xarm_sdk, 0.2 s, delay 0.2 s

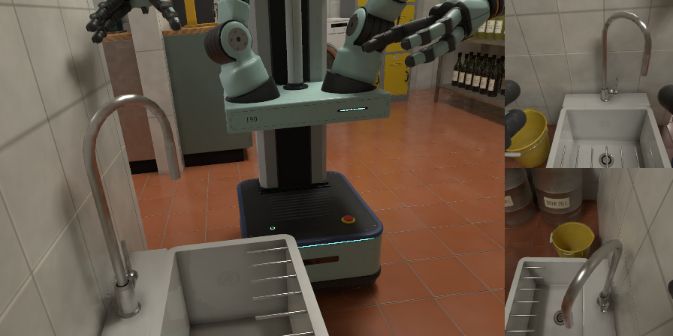R 349 -437 949, 83 -4 -56, -5 -100 0, 152, tips 0 -92 177, 15 90 178, -15 90 178. L 572 66 879, 8 -94 -32, -100 -8 -1, 127, tips 0 76 177, 15 -73 178, -15 -73 178. Camera 1259 -251 957, -92 5 -39, 9 99 -8
right.set_servo_cartesian([348.5, -437.3, 948.8, -179.5, -56.0, -3.2])
right.set_gripper_position(850)
right.move_thumb(0.0, -91.7, 176.7)
right.move_index(15.2, 90.1, 178.2)
right.move_middle(-15.2, 90.1, 178.2)
left.set_servo_cartesian([571.6, 66.4, 879.1, -177.9, -71.4, -87.5])
left.set_gripper_position(708)
left.move_thumb(0.0, 76.2, 177.0)
left.move_index(15.2, -73.1, 178.4)
left.move_middle(-15.2, -73.1, 178.4)

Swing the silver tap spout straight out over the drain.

right.set_servo_cartesian([348.4, -437.3, 949.0, -179.5, -56.1, -3.2])
left.set_servo_cartesian([525.8, -15.4, 869.0, -173.5, -54.2, -89.7])
left.set_gripper_position(561)
left.move_thumb(0.0, 65.5, 177.1)
left.move_index(15.2, -55.3, 178.4)
left.move_middle(-15.2, -55.3, 178.4)
